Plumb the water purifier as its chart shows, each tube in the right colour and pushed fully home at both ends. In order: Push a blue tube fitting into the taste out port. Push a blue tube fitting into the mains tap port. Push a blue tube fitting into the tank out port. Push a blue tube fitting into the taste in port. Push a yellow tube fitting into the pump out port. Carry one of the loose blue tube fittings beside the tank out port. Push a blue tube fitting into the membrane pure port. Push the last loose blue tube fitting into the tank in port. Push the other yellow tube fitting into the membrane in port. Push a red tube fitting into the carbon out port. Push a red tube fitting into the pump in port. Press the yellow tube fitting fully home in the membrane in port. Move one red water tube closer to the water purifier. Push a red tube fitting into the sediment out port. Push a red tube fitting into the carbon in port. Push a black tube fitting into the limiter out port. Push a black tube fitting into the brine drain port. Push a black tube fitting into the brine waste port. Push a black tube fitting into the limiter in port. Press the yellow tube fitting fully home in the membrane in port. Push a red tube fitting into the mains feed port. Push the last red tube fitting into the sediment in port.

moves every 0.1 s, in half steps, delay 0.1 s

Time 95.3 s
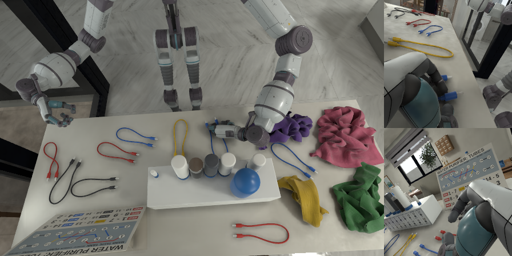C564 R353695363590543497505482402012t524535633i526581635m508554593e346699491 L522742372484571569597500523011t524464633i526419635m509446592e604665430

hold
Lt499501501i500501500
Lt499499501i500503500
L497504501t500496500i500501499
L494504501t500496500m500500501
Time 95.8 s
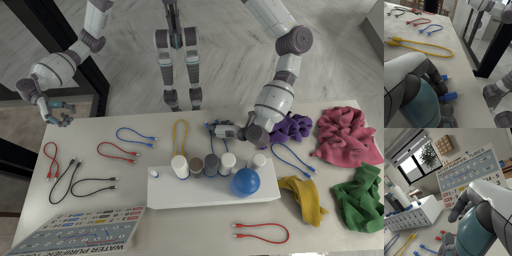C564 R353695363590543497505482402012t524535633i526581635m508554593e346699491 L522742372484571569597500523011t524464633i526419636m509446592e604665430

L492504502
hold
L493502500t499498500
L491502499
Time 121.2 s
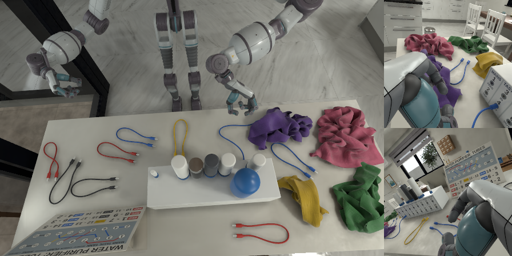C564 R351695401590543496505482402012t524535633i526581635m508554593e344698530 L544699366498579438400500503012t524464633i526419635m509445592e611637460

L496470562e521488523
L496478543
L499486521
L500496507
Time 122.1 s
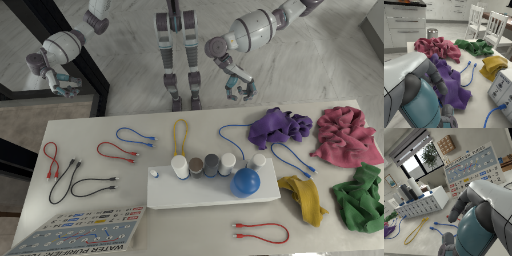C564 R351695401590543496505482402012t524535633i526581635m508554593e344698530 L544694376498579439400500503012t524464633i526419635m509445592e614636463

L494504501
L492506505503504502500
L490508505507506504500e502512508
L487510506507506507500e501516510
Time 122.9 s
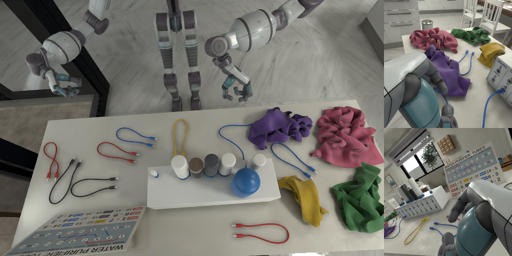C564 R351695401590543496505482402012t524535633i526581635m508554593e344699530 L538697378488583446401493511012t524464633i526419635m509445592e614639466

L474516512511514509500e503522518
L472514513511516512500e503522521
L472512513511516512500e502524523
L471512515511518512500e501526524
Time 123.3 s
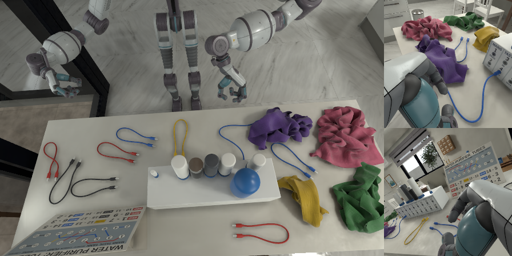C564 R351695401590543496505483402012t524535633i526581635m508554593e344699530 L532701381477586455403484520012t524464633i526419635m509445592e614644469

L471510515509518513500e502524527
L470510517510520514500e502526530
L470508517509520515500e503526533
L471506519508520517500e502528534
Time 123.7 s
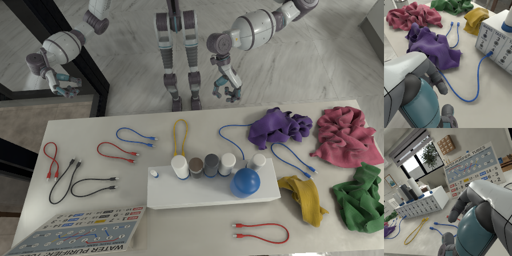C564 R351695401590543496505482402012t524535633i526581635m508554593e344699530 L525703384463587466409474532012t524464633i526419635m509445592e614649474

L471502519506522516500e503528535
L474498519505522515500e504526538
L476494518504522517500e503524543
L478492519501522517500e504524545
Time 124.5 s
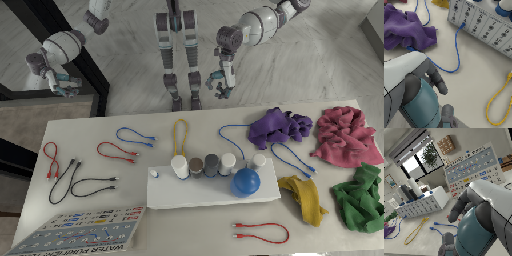C564 R351695401590543496504482402012t524535633i526581635m508554593e344699530 L513701393436576487432453556012t524464633i526419635m509445593e615661491

L496478517492520516500e504518553
L499474516490520515500e505514555
L502472516489518514500e505512555
L507470514486518515500e504510557
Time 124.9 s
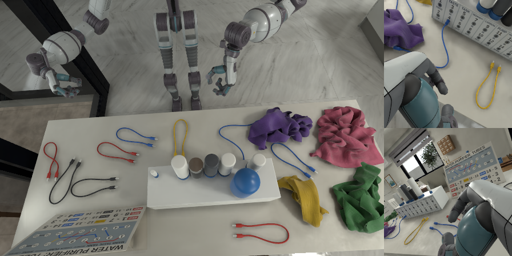C564 R351695401590543496504482402012t524535633i526581635m508554593e344698530 L512694398426567494449450570012t524464633i526419635m509445593e616665504

L511474516485516512500e504510557
L516468515484514511500e504506557
L519464515482514510500e504504557
L522466514483514508500e503502554
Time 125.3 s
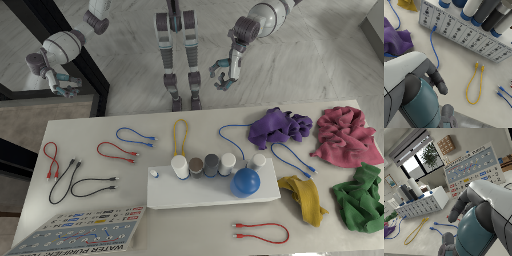C564 R351695401590543496504482402012t524535633i526581635m508554593e344699530 L515688401421561495460455580012t524464633i526419635m509445593e616666513

L522466514481512507500e503500554
L525466513480510506500e503496554
L527468513481508504500e503496554
L530464512479508503500e503494552
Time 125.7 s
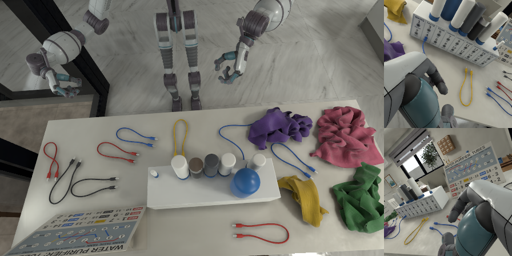C564 R351695401590543496504482402012t524535633i526581635m508554593e344699530 L520680404418557494469465588012t524464633i526419635m509445593e617666525

L530464512479508503500e502492549
L530468512480506501500e503490547
L530466512479504499500e501488546
L530468512479504499500
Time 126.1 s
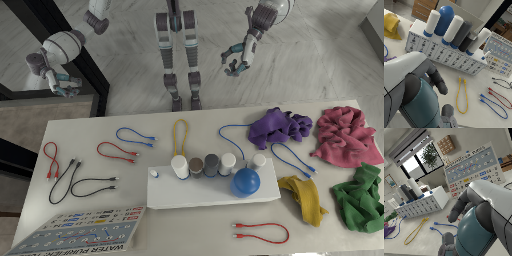C564 R351695401590543496504482402012t524535633i526581635m508554593e344699530 L527672406418555488474481595012t524464633i526419635m509445593e618663538

L528466511481504500500
L527470510482504498500
L527470510483504496500e503486533
L527472510483502496500e504480531
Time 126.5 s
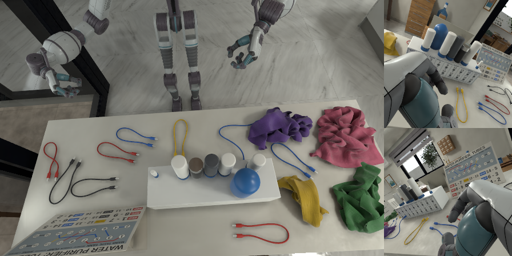C564 R351695401590543496504482402012t524535633i526581635m508554593e344699530 L533665409418555483477495597012t524464633i526419635m509445593e618661546

L525472509483502496500e504482531
L522474510486500496500e502484527
L519476507488500497500e501488524
L517478506488502497500e500490522
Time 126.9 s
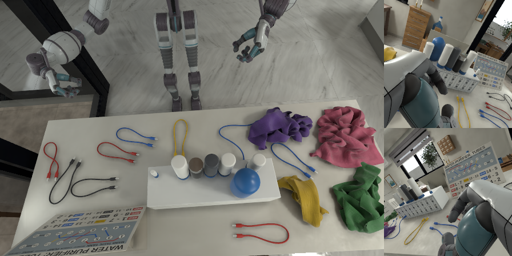C564 R351695401590543496505482402012t524535633i526581635m508554593e344699530 L539659410420556477477506597012t524464633i526419635m509445593e619657552

L517482506489502495500e501488520
L516482505491500496500e501488517
L511486505492500497500e500492514
L508488505494500498500e500494514
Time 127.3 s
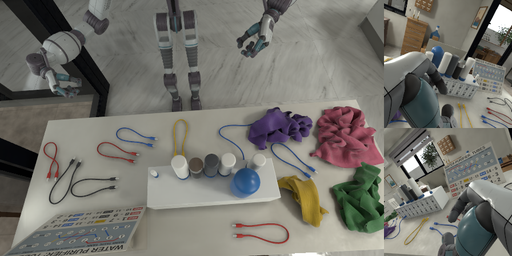C564 R351695401590543496505482402012t524535633i526581635m508554593e344699530 L542655411421556474478513597012t524464633i526419635m509445593e619655555

L508490503494500498500e501492510
L506492502e501494506
L504496500498500499500e501498506
L502500501e501498503
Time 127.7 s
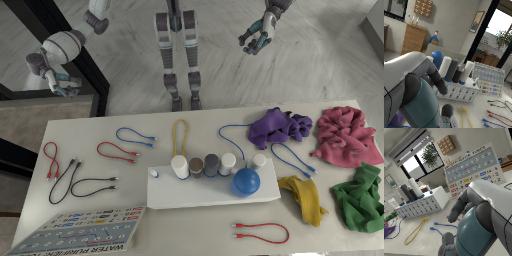C564 R351696402590543497505483402012t524535633i526581635m508554593e344699530 L543654412422556472478517596012t524464633i526419635m509445593e619654557

hold
hold
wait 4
L502500501
hold
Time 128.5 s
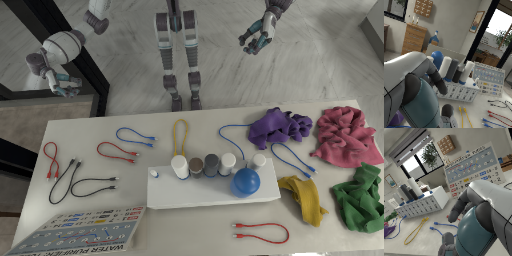C564 R351695401590543496505482402012t524535633i526581635m508554593e344699530 L543653412422556472478517596012t524464633i526419635m509445593e619653557

hold
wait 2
B500503500
B501506500
L503500499 B502510500
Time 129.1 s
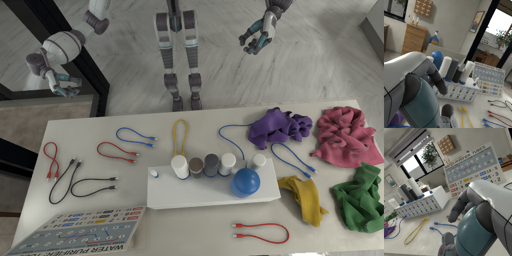C564 R351695401590543496505482402012t524535633i526581635m508554593e344699530 L544653412422556472478517596012t524464633i526419635m509445593e619653558

B502514500
B502517500
B503520499
B504523499
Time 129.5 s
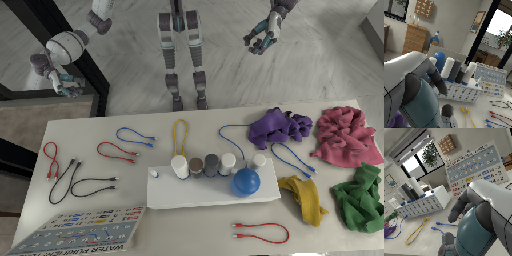C564 R358695401590543496505482402012t524535633i526581635m508554593e352699529 L550653411422556472478517596012t524464633i526419635m509445593e627653556

B504526500
B504528500
B504530500
B505533499
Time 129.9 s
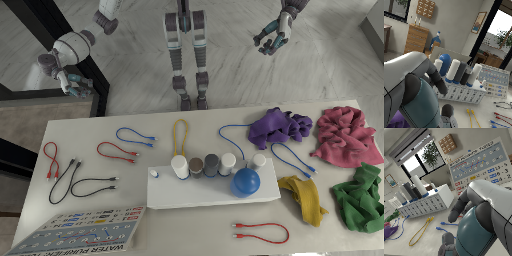C564 R367695400590543496504482402012t524535633i526581635m508554593e361699529 L560653410422556472478517596012t524464633i526419635m509445593e636653555

B505535499
B505536499
B505537500
B506539500
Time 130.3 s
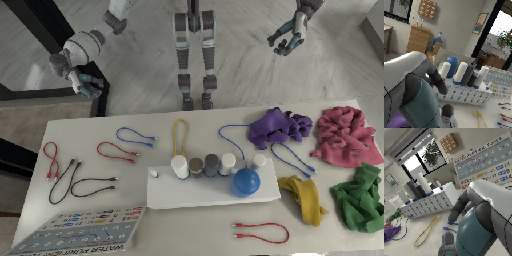C564 R384695398590543496504482402012t524535633i526581635m508554593e379699527 L577653408422556473478517596012t524464633i526419635m509445593e655653553

B506540499
B506540499
B506539499
B506539500
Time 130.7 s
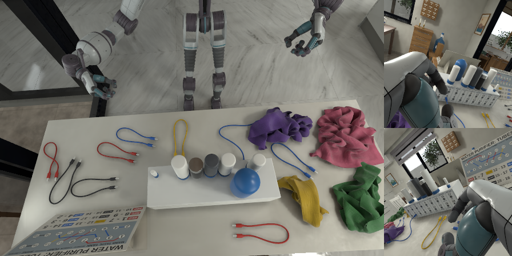C564 R401695397590543496504482402012t524535633i526581635m508554593e397699525 L594653406422556473479517596012t524464633i526419635m509445593e672653551

B506539500
B505538500
B505537499
B505535499
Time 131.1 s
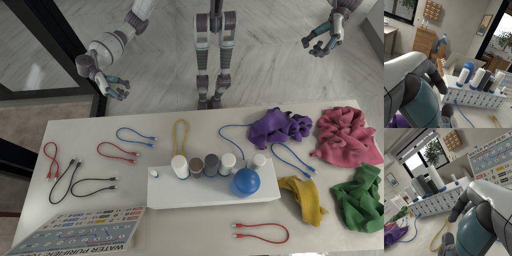C564 R415695395590543496504482402012t524535633i526581635m508554593e409699524 L608653404422556473479517596012t524464633i526419635m509445593e684653550

B505533499
B505531500
B505529500
B504527500
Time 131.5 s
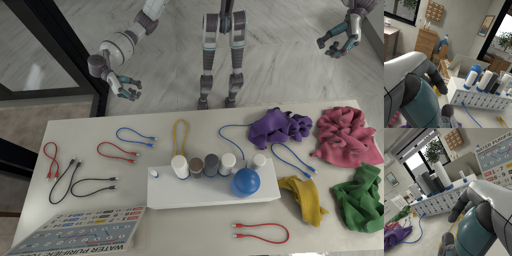C564 R431695394590543496504482402012t524535633i526581635m508554593e427699522 L624653402422556473479517596012t524464633i526419635m509445593e702653547

B503524499
B503521499
B503518500
B502514500
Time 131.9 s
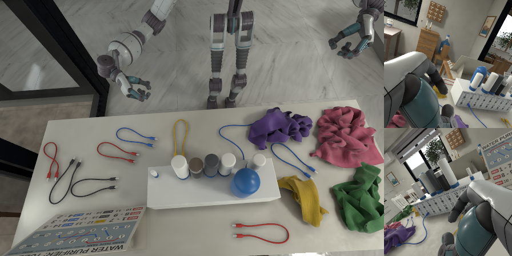C564 R440695393590544496504482402012t524535633i526581635m508554593e434699522 L633653401422556473479517596012t524464633i526419635m509445593e710653546

B501511500
B501507500
B501504500
hold
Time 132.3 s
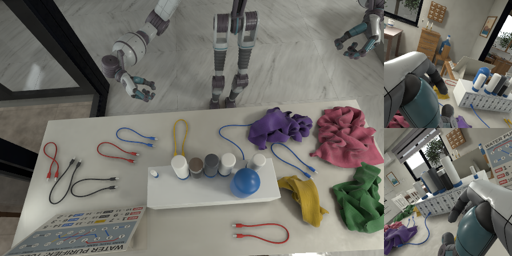C564 R445695392590544496504483402012t524535633i526581635m508554593e439699521 L638653401422556473479517596012t524464633i526419635m509445593e715653546

hold
hold
hold
hold
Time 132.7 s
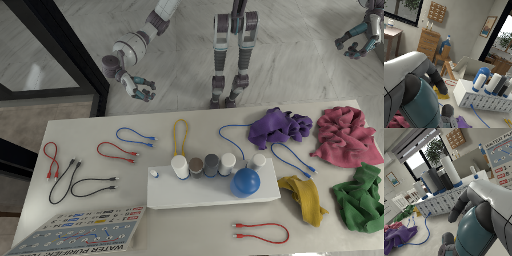C564 R445695392590543496504482402012t524535633i526581635m508554593e439699521 L638653401422556473479517596012t524464633i526419635m509445593e715653546

R519506496501500503500
R540514490502500508500
R561522482504502512500
R575524479503502514500
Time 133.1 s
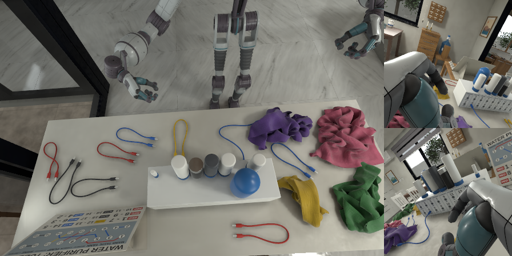C564 R449697391589546496504483402012t524535633i526581635m508554593e440699521 L638653401422556473479517596012t524464633i526419635m509445593e715653546

R588528478504502517500
R594530475504502519500
R597532475503502521500
R597532475501502520500
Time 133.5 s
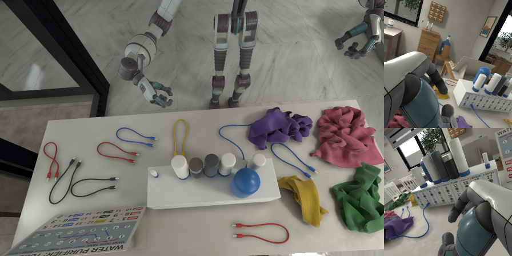C564 R467703387583556497505487401012t524535633i526581635m508554593e443701522 L638653401422556473479517596012t524464633i526419635m509445593e715653545

R597530475503502518500
R598530473504502519500e523516475
R597532472504500519500e528518471
R598532473503500521500e532520466
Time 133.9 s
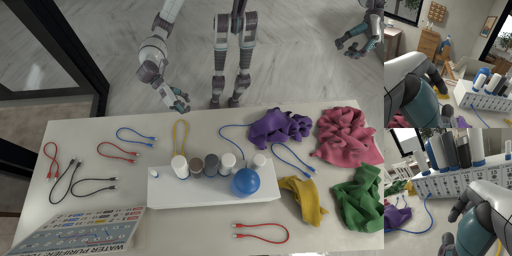C564 R487711381574567498506490401012t524535633i526581635m508554593e447704518 L638653401422556473479517596012t524464633i526419635m509445593e715653545

R597532475503500521500e534520465
R597532475501500520500e541522462
R596528473501500520500e546522458
R597530475504502519500e553522455
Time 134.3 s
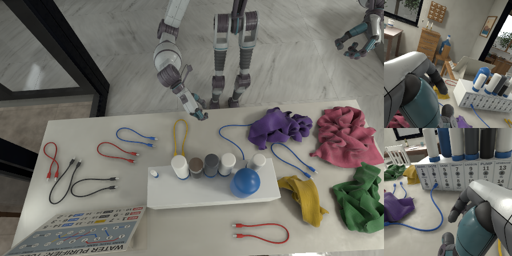C564 R508718375563577500508494401012t524535633i526581635m508554593e455708510 L638653401422556473479517596012t524464633i526419635m509445593e715653545

R597530475504500519500e556522453
R596530473501500520500
R590530475501500520500
R581526478501500517500
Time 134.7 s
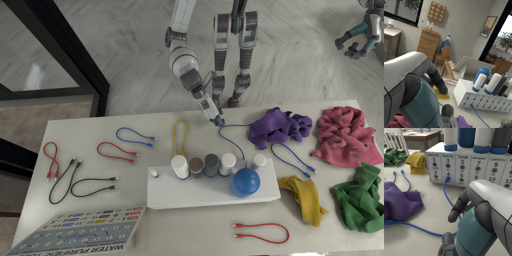C564 R528725370552586502508498400012t524535633i526581635m508554593e466712500 L638653401422556473479517596012t524464633i526419635m509445593e715653545

R565520484501498513500
R547514490502498508500
R525508495501500506500
hold
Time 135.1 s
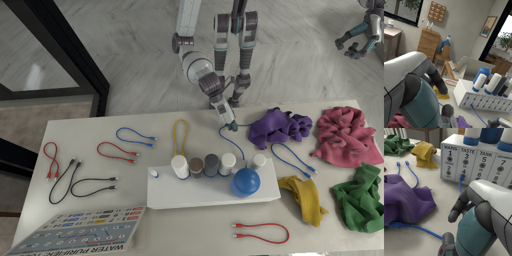C564 R542730366543590504510500400012t524535633i526581635m508554593e476714492 L638653401422556473479517596012t524464633i526419635m509445593e715653545

hold
hold
hold
R504508500500506500500
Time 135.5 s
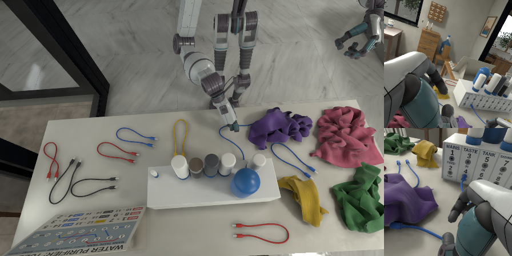C564 R543730366542591504509500400012t524535633i526581635m508554593e477715492 L638653401422556473479517596012t524464633i526419635m509445593e715653546

R511516502500512500500
R518526505500516500500
R521528504497518501500e525508523
R518532502499514502500e499502513
